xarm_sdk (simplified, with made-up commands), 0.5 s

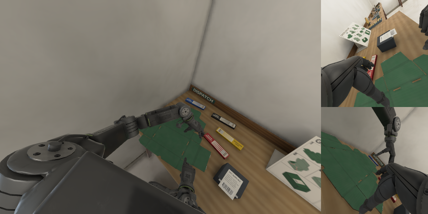R 290 -34 102, 38 4 -92, 92 10 39, 60, tips 13 -11 103, 13 88 104, 5 36 63, -8 34 56, -18 33 50. L 484 -31 141, -4 -2 -100, -1 100 -2, 81, tips 13 10 103, 18 -89 104, 3 -90 105, -11 -90 102, -24 -88 86. Base. Head 24 49. Camera 127 32 757, 59 26 -76, 40 -92 0
right.set_servo_cartesian([290.2, -34.5, 102.0, 157.3, 0.0, 96.0])
right.set_gripper_position(634)
right.move_thumb(12.7, -10.6, 103.2)
right.move_index(12.8, 87.9, 104.2)
right.move_middle(5.4, 36.2, 62.8)
right.move_ring(-8.5, 33.8, 55.7)
right.move_little(-17.9, 33.0, 50.1)
left.set_servo_cartesian([483.5, -31.5, 141.1, -179.1, -2.3, -179.2])
left.set_gripper_position(850)
left.move_thumb(12.6, 10.3, 103.3)
left.move_index(17.7, -89.0, 104.3)
left.move_middle(3.3, -89.5, 105.3)
left.move_ring(-10.6, -90.1, 102.1)
left.move_little(-23.7, -87.9, 85.8)
base.move(0.0, 0.0, 0.0)
head.move(23.5, 49.5)

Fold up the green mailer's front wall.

right.set_servo_cartesian([289.1, -33.7, 102.4, 157.3, 0.0, 96.0])
right.set_gripper_position(637)
right.move_thumb(12.5, -10.3, 103.3)
right.move_index(13.1, 89.4, 104.1)
right.move_middle(5.3, 36.6, 63.6)
right.move_ring(-8.2, 34.0, 55.8)
right.move_little(-17.2, 32.9, 50.5)
left.set_servo_cartesian([482.4, -30.7, 141.7, -179.2, -2.3, -179.2])
base.move(64.6, 52.7, 4.3)
